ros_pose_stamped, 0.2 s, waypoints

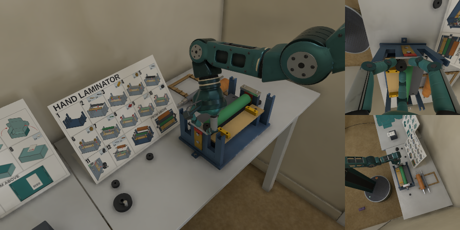R 464 300 155, 14 1 -99, 99 5 14, 33, tips 0 -24 152, 21 12 153, -22 12 153. Base. Camera -72 472 695, 75 -9 -66, -18 -98 -7
pose: {position: {x: 0.4638, y: 0.2998, z: 0.1555}, orientation: {x: 0.689, y: 0.721, z: 0.054, w: 0.047}}
gripper: {position: 0.0325}
thumb: {thumb_x: 0.0000, thumb_y: -0.0240, thumb_z: 0.1517}
index: {index_x: 0.0215, index_y: 0.0124, index_z: 0.1527}
middle: {middle_x: -0.0216, middle_y: 0.0125, middle_z: 0.1526}
base: {forward: 0.0000, left: 0.0000, turn_left: 0.000}

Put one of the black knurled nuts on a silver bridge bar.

pose: {position: {x: 0.4635, y: 0.3007, z: 0.1564}, orientation: {x: 0.478, y: 0.875, z: 0.061, w: 0.033}}
gripper: {position: 0.0324}
thumb: {thumb_x: 0.0000, thumb_y: -0.0235, thumb_z: 0.1519}
index: {index_x: 0.0214, index_y: 0.0126, index_z: 0.1527}
middle: {middle_x: -0.0216, middle_y: 0.0127, middle_z: 0.1525}
base: {forward: 0.0001, left: 0.0000, turn_left: -0.001}
